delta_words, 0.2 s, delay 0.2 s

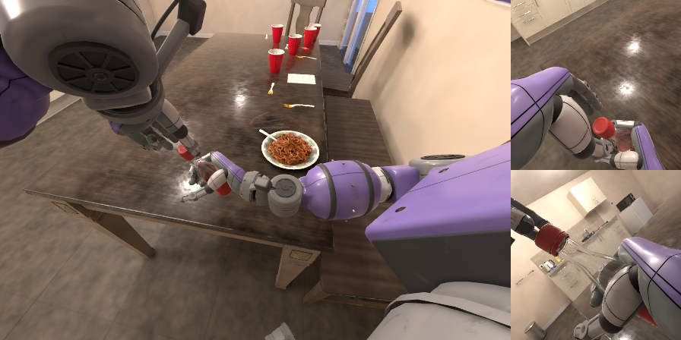R -157 325 262, -95 18 -24, -27 -18 94, 11, tips 15 0 124, 19 29 100, 6 24 81, -8 24 80. L -129 218 249, 28 94 20, 84 -13 -53, 46, tips 15 -16 124, 24 -77 125, 7 -78 125, -10 -40 66. Camera 505, 0 75 66, 100 0 0

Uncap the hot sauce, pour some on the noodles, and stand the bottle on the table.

R up 1 tipaway 0 close 3t498502501i500499499m501499491r501498490 L right 5 down 17 away 2 open 1t500500500i500500500m500500500r500500500
